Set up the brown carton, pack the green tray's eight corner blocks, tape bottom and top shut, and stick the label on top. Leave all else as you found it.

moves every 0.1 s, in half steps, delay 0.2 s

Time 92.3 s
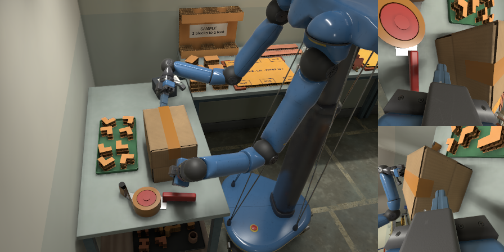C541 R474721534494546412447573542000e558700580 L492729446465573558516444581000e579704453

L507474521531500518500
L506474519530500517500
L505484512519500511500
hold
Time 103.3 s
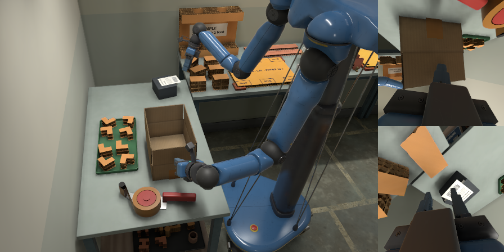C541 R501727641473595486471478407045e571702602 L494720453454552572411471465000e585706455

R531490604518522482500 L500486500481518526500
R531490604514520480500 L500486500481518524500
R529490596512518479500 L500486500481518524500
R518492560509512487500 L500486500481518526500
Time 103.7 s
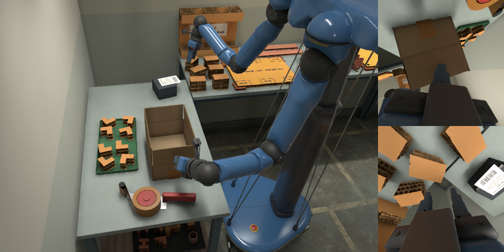C541 R508725664484599503454495411045e567697611 L493717453454553571415449483000e584706455

L500484500481518526500
L501486498483518525500
L501486498483518525500
L501484498481518526500
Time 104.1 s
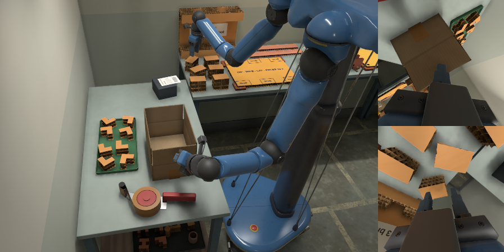C541 R511724675493599508448503415045e564695614 L493714453453554570426433503000e584706455

L500484500481520526500
L499486502481520524500
L499486502481518524500
L500486500481518524500
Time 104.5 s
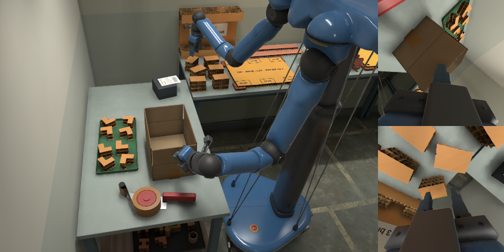C541 R511724675493599508448503415045e564695614 L493710453453555569443421524000e583705455

L501486498480520523500
L501484498479520525500
R502500501 L500484500481518526500
L500486500481518524500
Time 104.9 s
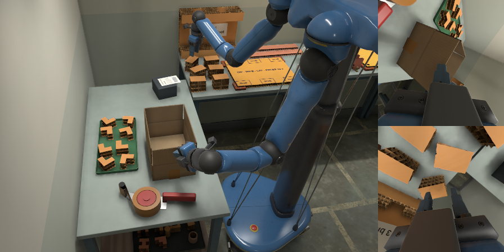C541 R511724675493599508448503415045e564695614 L493707453452557567463418543000e583705454

L500486500480520523500
L498484499480520523500
L498484499481520524500
L500486500481520524500
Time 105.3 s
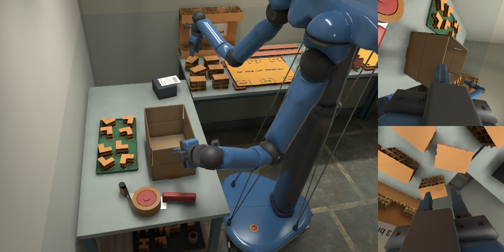C541 R511724675493599508448503415045e565695614 L493704453451558565486421560000e582705454

L502486501480520523500
L502486501480520523500
L502486501481520524500
L501486503480520523500
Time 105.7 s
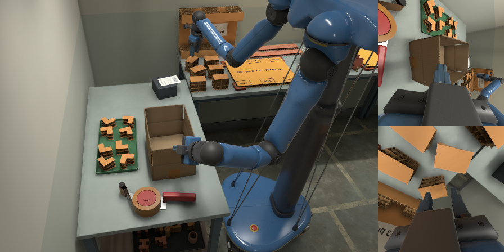C541 R511724675493599508448503415045e565695614 L493701453451559564511431571000e581705454

L501486503481520522500
L500486504481520522500
L502486505480520523500
L503488508481520522500
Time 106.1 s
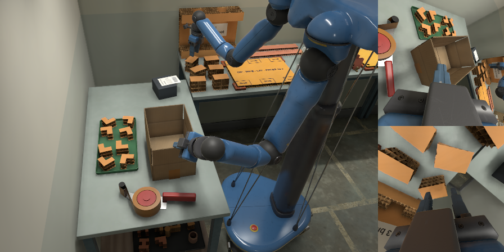C541 R511724675493599508448503415045e565695614 L493698454450559563534446577000e580704454

L502490510481522522500
L502490510482522523500
L503492512482522523500
L505494513481524522500
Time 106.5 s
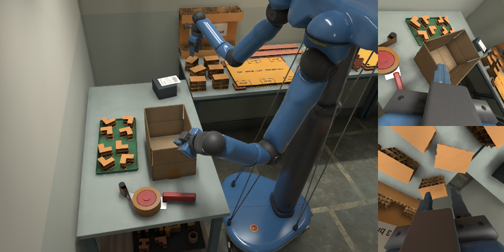C541 R511724675493599508448503415045e565695614 L494695456450560562554466577000e580704454

L505494513481524522500
L505496513481524520500
L506498516481524520500
L504498515483524521500
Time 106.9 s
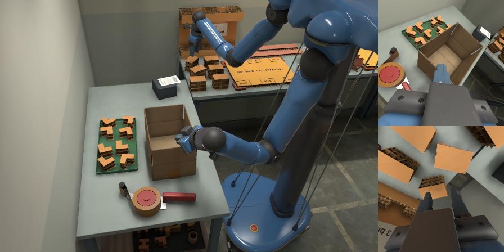C541 R511724675493599508448503415045e565695614 L495694458451561562571487569000e580704455

L505498513483524521500
L506500514483526521500
L506500516481526520500
L504500515481524520500
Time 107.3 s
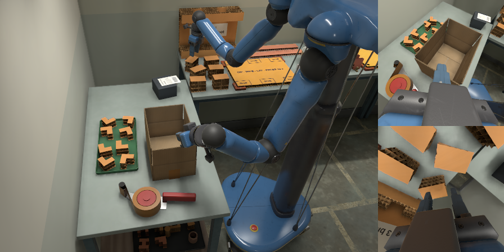C541 R511724675493599508448503415045e565695614 L496694462453562563583508554000e580705456

L504500515483524521500
L506500516484526519500
L506500516484526519500
L505500513485526522500
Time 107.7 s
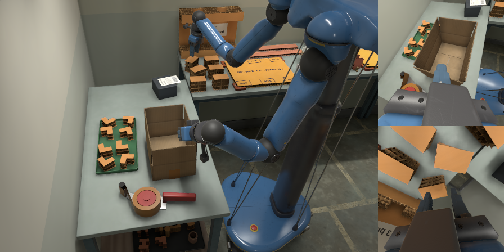C541 R511724675493599508448503415045e565695614 L497694465455564563589528535000e580705457

L505500513485526522500
L504500515483526521500
L505500513484524519500
L503498508492514512500
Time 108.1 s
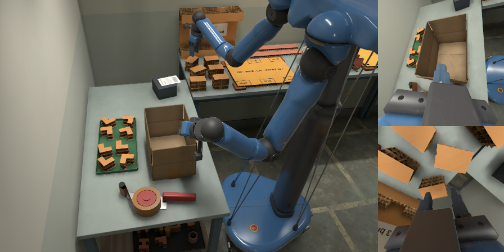C541 R511724675493599508448503415045e565695614 L497694469458565564588546512000e580705458

hold
hold
hold
R500494500 L500496500
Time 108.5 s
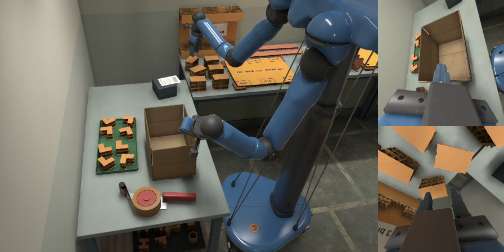C541 R511724675493599508448503415045e565695614 L498694470459565564585552502000e580705458

R500482500e499482502 L502484501e500484500
R500466500e499466502 L502466501e500466500
R500454500e499456502 L501454498e498458499
R501450498e496456503 L501450498e495456497
R501452498e498456504 L500452500e496458498
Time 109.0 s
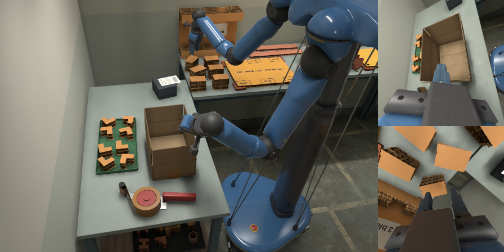C541 R511718675493599508448503415045e564689615 L498689470459565564585552502000e579699458

R500458500e499458502 L500458500e498458499
R500460500e499458502 L500460500e500460500
R502468501e501460498 L500468500e505462503
R502482501e504470497 L502482501e507472504
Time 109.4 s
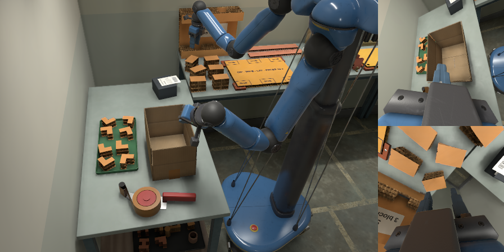C541 R511708675493599508448503415045e564679615 L498678470459565564585552502000e579689458

hold
hold
hold
hold
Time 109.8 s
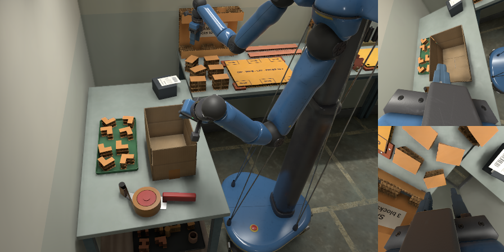C541 R511705675493599508448503415045e565676614 L498675470459565564585552502000e580686458

hold
B500500503
B500499510
B500497520
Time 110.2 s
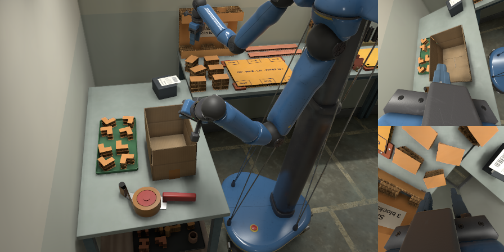C541 R511705675493599508448503415045e564676614 L498675470459565564585552502000e580686458

B501495529
B501494537
B501494545
B501493552
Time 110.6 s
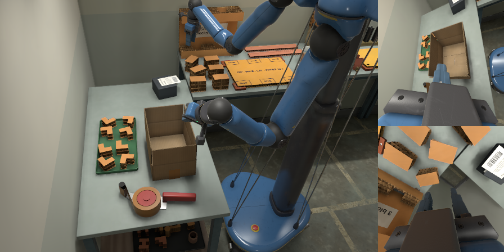C541 R500705668492599508454503411045e557676611 L502675463455565561585552508000e585686457

L501500498 B501491559
R501498498 B502490565
B502490570
B502490573
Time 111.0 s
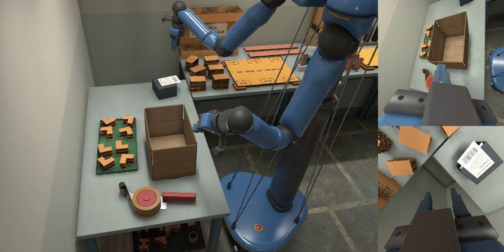C541 R477705649491599506470503405045e541676602 L513675447445565552582552522000e597686455

B502489577
B502489578
B502489579
B502489579
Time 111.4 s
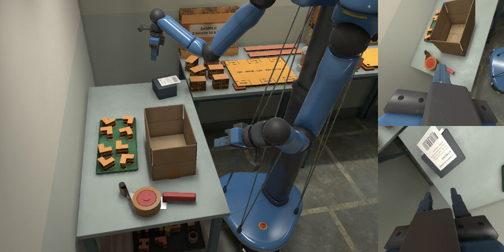C541 R451705617490599504492503400045e524676585 L532675429434565538575552540000e613686456

B502488578
B502489576
B502490572
B502490567
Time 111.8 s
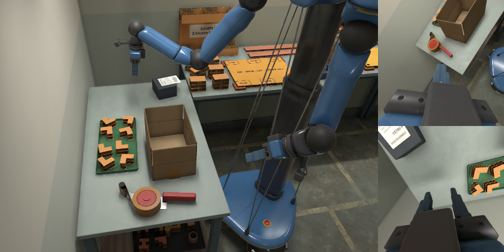C541 R432705578489599502517503401045e511676565 L557675415427565521563552557000e628686461

B501491562
B501492557
B501493549
B501494541
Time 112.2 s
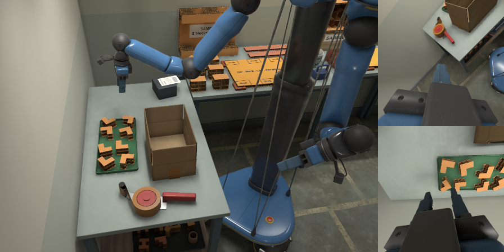C541 R424705542489599499536503407045e504676547 L579675408424565506550552569000e640686467

B500495533
B500496525
B500498516
hold
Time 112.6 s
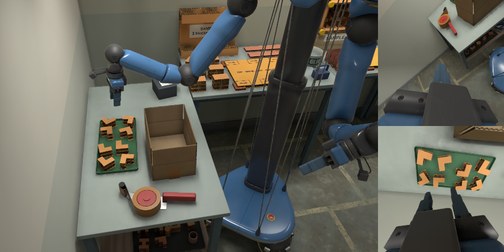C541 R423705521489599498547503412045e502676536 L593675407424565497541552575000e645686472

hold
hold
hold
hold
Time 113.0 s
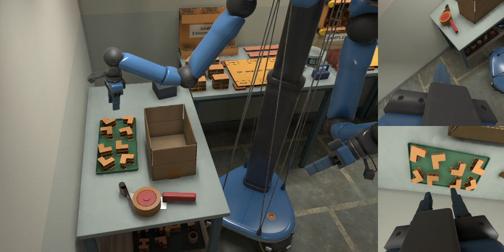C541 R423705518489599498549503413045e502676535 L595675407424565495540552575000e646686472

R502542501500500496500
R505584503502500492500
R507598504503500490500
R503594504502500492500
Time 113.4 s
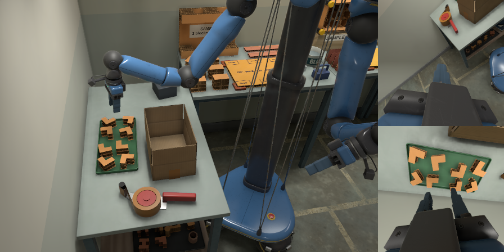C541 R424714518492600498549502413045e503677535 L595675407424565495540552575000e646686472

R505594504502500492500
R505588503502500492500
R504554502
hold
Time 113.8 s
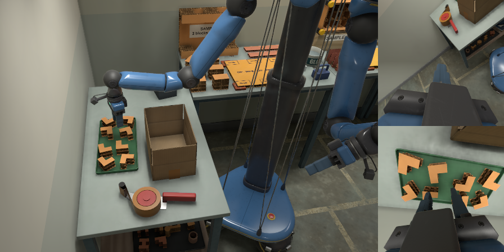C541 R425735519500600500549500413045e503677536 L595675407424565495540552575000e646686472

R500498500500500500500
hold
hold
R501534521500510500500
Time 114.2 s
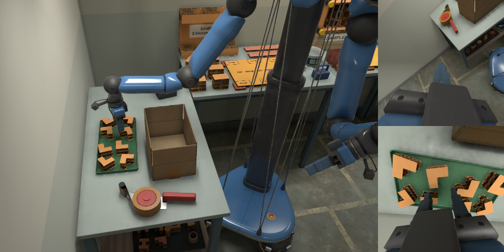C541 R425737519500600500549500413045e503676536 L595675407424565495540552575000e646686472

R501568538500518500500
R502570528500512500500
R500554509
R499530502
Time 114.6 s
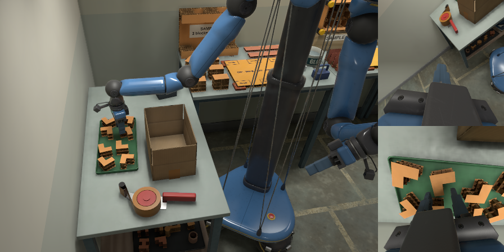C541 R425748524501600500542500409045e502676537 L595675407424565496540552575000e646686472

hold
hold
R503498499500500500497
hold
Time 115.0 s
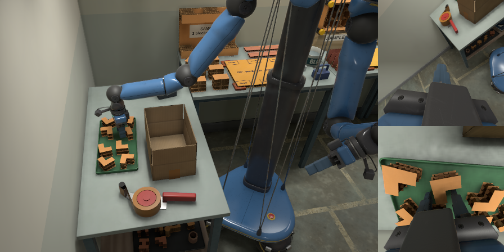C541 R425752524500600500542500409045e501676537 L595675406424565496540552575000e646686472

hold
hold
hold
hold
hold
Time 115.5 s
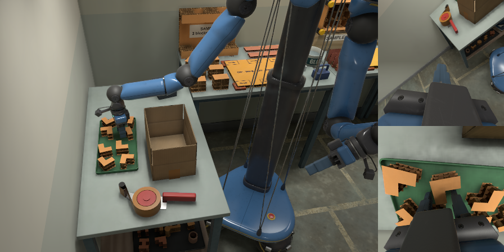C541 R425752524500600500541500409045e502676537 L595675407424565495540552575000e646686472

hold
R500500500500500500497
hold
R500500500500500500497
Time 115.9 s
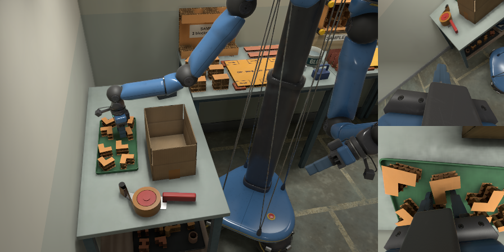C541 R425752524500600500541500409039e502676537 L595675407424565495540552575000e646686472

hold
R500500500500500500497
hold
R500498500500500500497
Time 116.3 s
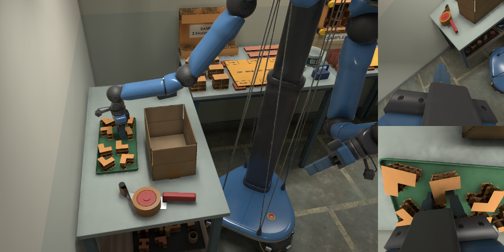C541 R425752524500600500541500409033e502676537 L595675407424565495540552575000e646686472

hold
R502500501500500500497
hold
R500500500500500500497
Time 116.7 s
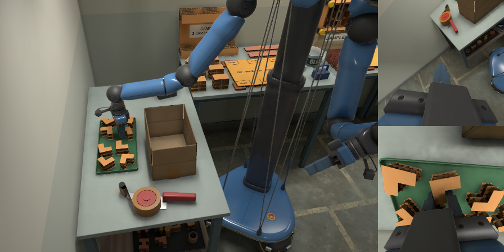C541 R425752524500600500541500409027e502676537 L595675407424565495540552575000e646686472

hold
R500498500500500500497
hold
R500500500500500500497
R500500500500500500497
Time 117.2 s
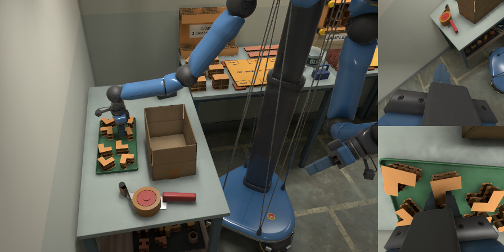C541 R425752524500600500541500409023e502676537 L595675407424565495540552575000e646686472

R499500502500500500497
hold
R500498500500500500497
R500492500
R503456499
R504416500499498502500
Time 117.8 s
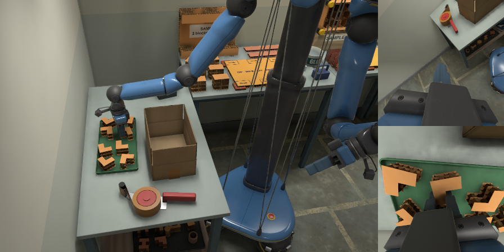C541 R425752524500600500542500409023e502676537 L595675407424565495540552575000e646686472

R510406498500486504500
R516416494501474507500
R520422492503468508500
R521424493502466510500
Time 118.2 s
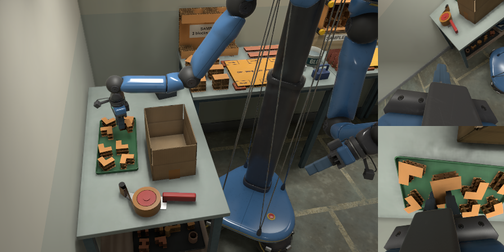C541 R426736524498600500548501412023e507679538 L595675407424565495540552575000e646686472

R521424493502466510500
R522424491502466510500
R522426491504466511500
R521428493503468512500
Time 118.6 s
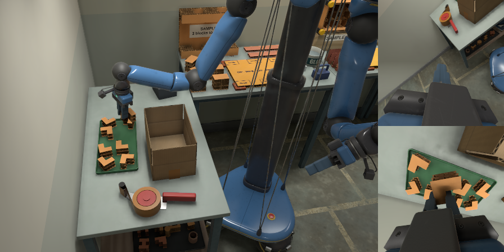C541 R431718522490599500568507427023e513682538 L595675406424565496540552575000e646686472

R517432493501470516500
R515440492501472521500
R518444491500472522500
R523448489500472522500
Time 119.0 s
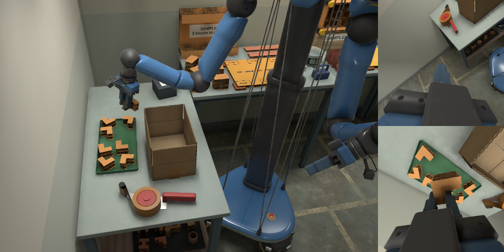C541 R435703520478598498582517446023e517684538 L595675407424565496540552575000e646686472

R533456487501472521500
R544466484503470517500
R555478478505468513500
R565490476505468512500
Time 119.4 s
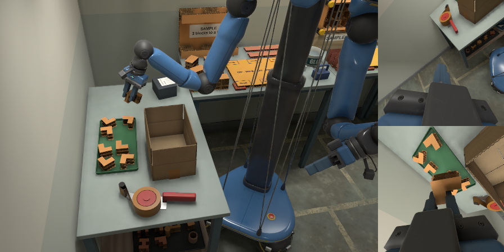C541 R442692517463593492588532465023e526687539 L595675407424565495540552575000e646686472

R572502475505466507500
R578510473507466504500
R575518474509466500500
R574524476509466495500
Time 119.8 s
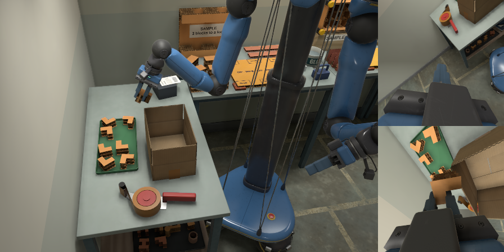C541 R456691512459590486591540490023e540690542 L595675406424565496540552575000e646686472

R571528477509468495500
R566528479509470495500
R540518486504480495500
R513506495501494498500
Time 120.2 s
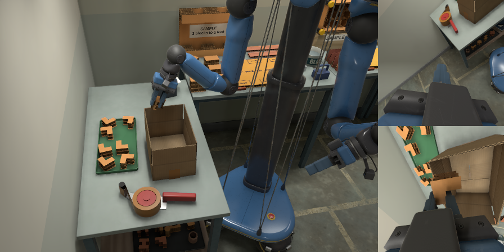C541 R473696507464592483591538516023e552691546 L595675407424565495540552575000e646686472

hold
R497500501
hold
hold
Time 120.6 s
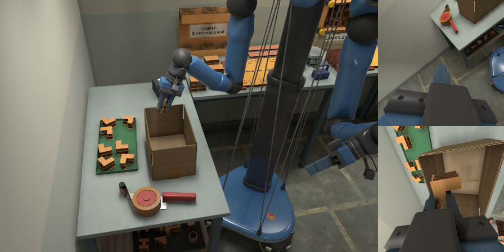C541 R476698506466592482590537521023e553690547 L595675407424565495540552575000e646686472

R505544504506502487500
R509588509512502475500
R511604510514502471500
R511602510514504471500
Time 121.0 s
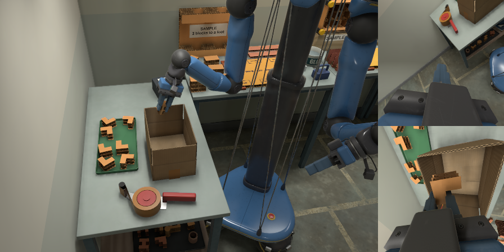C541 R477705506473595485593530521023e553690547 L596675407424565495540552575000e646686472

R513602511516504472500
R517598515515502474500
R532586527509502482500
R545572535504502493500
